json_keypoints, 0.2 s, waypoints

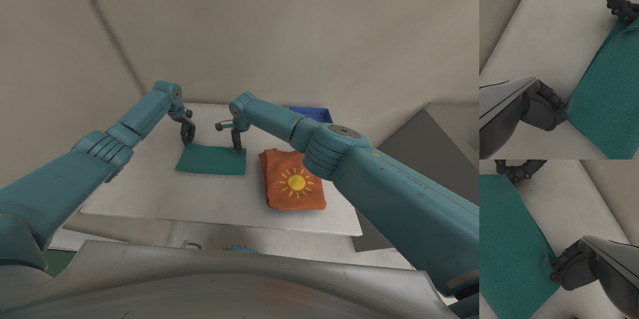R 527 43 869, -42 -13 -90, 86 27 -44, 1, tips 16 41 123, 21 57 125, 4 57 125. L 545 270 870, -56 15 -81, -78 21 58, 0, tips 15 -44 121, 21 -57 124, 5 -54 123. Base. Head 5 56. Camera 122 6 1401, 56 4 -83, 8 -100 0
{"right": {"points": [577.5, 58.8, 977.1, 518.3, 40.4, 873.8, 536.6, 46.1, 864.5], "thumb": [15.9, 40.5, 123.2], "index": [21.3, 56.7, 124.8], "middle": [4.2, 57.0, 124.6]}, "left": {"points": [612.0, 252.0, 967.3, 536.7, 272.5, 875.6, 552.4, 268.2, 863.9], "thumb": [14.5, -44.4, 121.4], "index": [21.2, -56.8, 124.3], "middle": [4.6, -54.1, 123.1]}, "base": [0.0, 0.0, 0.000], "head": [0.080, 0.980]}

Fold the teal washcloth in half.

{"right": {"points": [578.5, 58.3, 978.6, 515.6, 39.2, 876.9, 543.8, 47.9, 863.1], "thumb": [15.0, 32.7, 124.2], "index": [21.2, 61.2, 125.8], "middle": [4.1, 61.1, 125.6]}, "left": {"points": [611.8, 253.0, 969.3, 532.9, 274.2, 879.9, 559.4, 266.9, 861.0], "thumb": [15.1, -32.2, 124.5], "index": [21.4, -61.7, 125.3], "middle": [3.6, -61.7, 125.8]}, "head": [0.079, 0.980]}
